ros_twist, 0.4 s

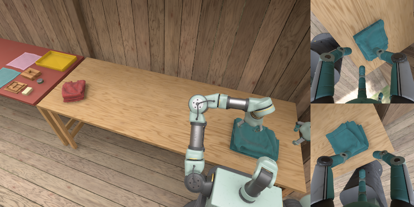R 421 -238 339, 34 0 -94, -81 -50 -29, 59, tips 0 -38 147, 33 19 147, -33 19 147. L 413 17 340, 31 -1 -95, 95 2 31, 59, tips 0 37 147, 32 -19 147, -32 -19 147. Base. Camera -360 239 1226, 62 26 -74, 36 -93 -3

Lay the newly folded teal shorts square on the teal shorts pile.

finished: true
